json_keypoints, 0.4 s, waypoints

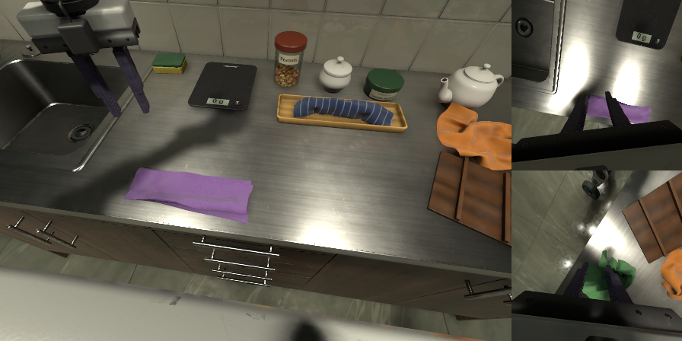R 340 -630 989, -1 1 -100, 90 43 0, 42. L 456 294 1054, -1 0 -100, 34 -94 0, 42. Base. Head 8 55. Camera 141 10 1342, 57 8 -82, 14 -99 0
{"right": {"points": [340.9, -630.6, 1108.5, 312.0, -642.9, 988.7, 367.7, -616.7, 988.4]}, "left": {"points": [456.7, 294.1, 1173.5, 466.4, 265.4, 1053.4, 445.3, 323.5, 1053.7]}, "base": [0.0, 0.0, 0.000], "head": [0.137, 0.959]}

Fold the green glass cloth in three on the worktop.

{"right": {"points": [337.3, -661.0, 1101.6, 308.6, -673.3, 981.7, 365.6, -650.0, 981.5]}, "left": {"points": [456.8, 294.0, 1173.6, 466.4, 265.3, 1053.4, 445.3, 323.3, 1053.7]}, "head": [0.135, 0.959]}
